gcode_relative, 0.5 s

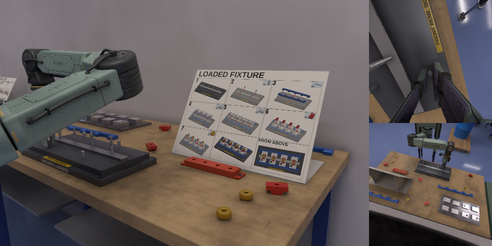R 616 246 920, 0 0 -100, -87 50 0, 9. Base. Camera 32 -540 1164, 87 45 -22, 46 -89 -2

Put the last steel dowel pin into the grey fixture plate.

G91 G1 X-0.1 Y0.1 Z-3.0 A0.3 B-0.4 C0.0 S24.9
